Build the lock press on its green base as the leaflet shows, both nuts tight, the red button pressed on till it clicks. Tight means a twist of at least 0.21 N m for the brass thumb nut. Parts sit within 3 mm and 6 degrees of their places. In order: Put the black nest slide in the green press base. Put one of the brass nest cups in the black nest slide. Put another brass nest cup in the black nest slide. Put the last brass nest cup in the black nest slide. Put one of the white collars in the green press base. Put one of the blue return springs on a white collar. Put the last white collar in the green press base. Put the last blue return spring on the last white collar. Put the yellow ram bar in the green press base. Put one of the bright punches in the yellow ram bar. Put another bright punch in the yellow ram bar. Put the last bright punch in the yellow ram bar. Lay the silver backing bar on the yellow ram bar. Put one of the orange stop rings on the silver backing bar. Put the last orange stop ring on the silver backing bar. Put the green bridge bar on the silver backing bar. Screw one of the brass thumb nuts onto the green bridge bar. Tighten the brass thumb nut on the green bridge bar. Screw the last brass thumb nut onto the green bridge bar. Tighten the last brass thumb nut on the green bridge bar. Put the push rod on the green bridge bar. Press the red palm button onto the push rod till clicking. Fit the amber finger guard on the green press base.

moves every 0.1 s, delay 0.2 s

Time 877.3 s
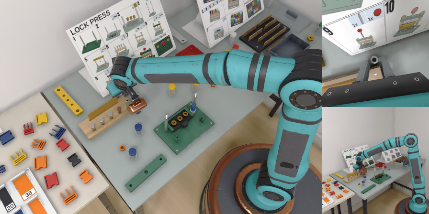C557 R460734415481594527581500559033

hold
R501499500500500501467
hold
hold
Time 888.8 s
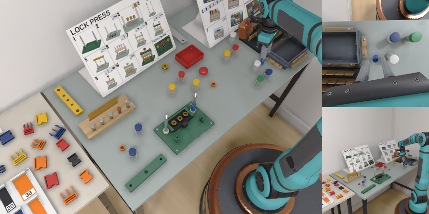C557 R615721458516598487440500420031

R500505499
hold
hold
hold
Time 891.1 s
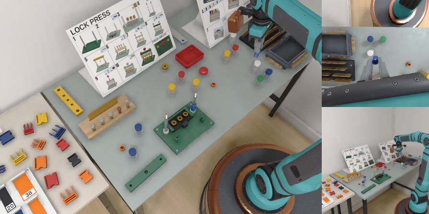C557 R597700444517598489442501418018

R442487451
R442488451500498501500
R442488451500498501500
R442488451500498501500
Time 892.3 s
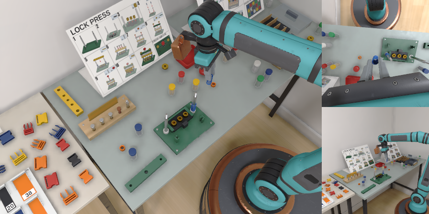C557 R542688400518598490448501415018

R441489451499499501500
R442492451499499501500
R443496453
R447501456499499501500
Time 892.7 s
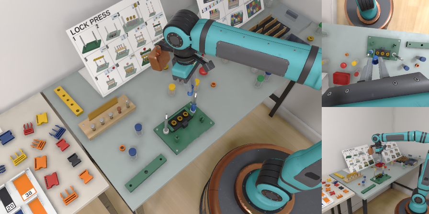C557 R524684385518598490450501414018

R459507466
R472511477
R486510487
R494506494500500500500
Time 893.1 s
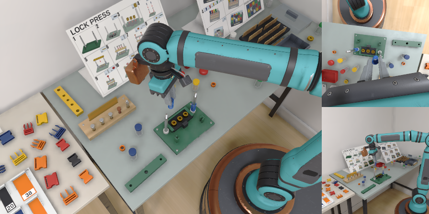C557 R508685373518598490451500413018

hold
hold
hold
R501499500
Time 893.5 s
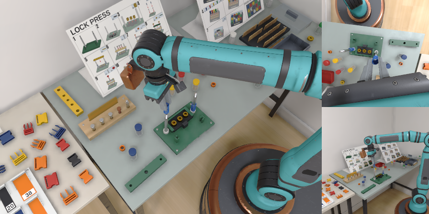C557 R506687371518598490451500413018

hold
hold
R502499501
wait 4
R501503500
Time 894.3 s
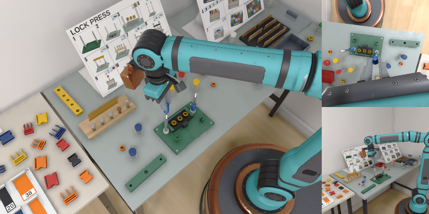C557 R506687371518598490451500413018

R502507500
R502511500
R502512500
R501514500500500501500
R501516500
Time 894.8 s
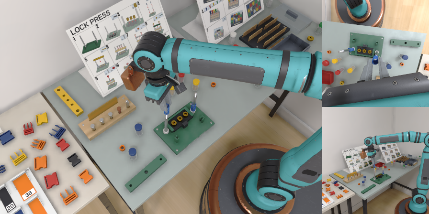C557 R506690371518598490451500413018

R501517500
R501517500
R501517500
R501518500
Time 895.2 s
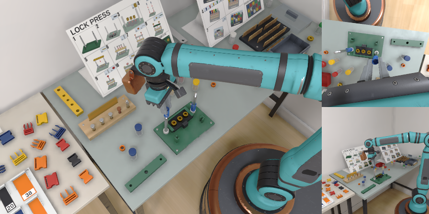C557 R506695371517598490451500413018

R501521500
R501526500
R501530500
R501531500
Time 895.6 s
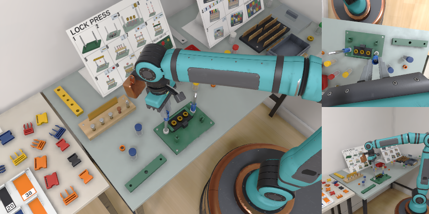C557 R506700371517598490451500413018

R501532500
R500532500501500501500
R501530500
R500526500
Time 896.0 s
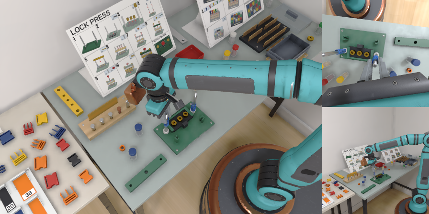C557 R506711371517598490451500413018

R501519500
R501512500
R501506500
hold
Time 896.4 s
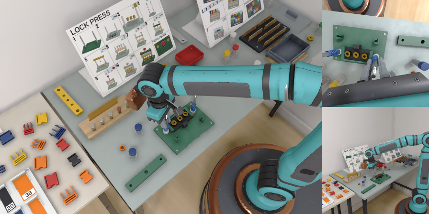C557 R506719371517598491451500413018

hold
hold
R501500500500500500510
R501500500500500500509
hold
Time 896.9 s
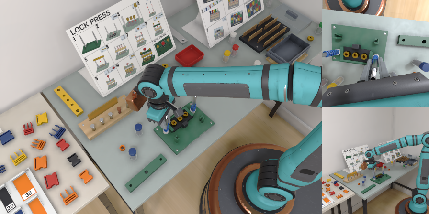C557 R506720371517598491451500413018

hold
R501495499
R501488499
R501477499
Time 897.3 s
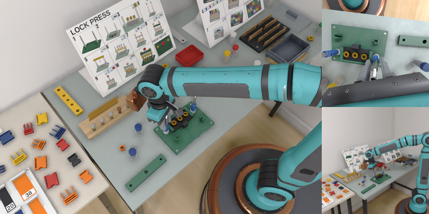C557 R506721371517598491451500413027

R501465500
R500456500
R500452500
R499455501
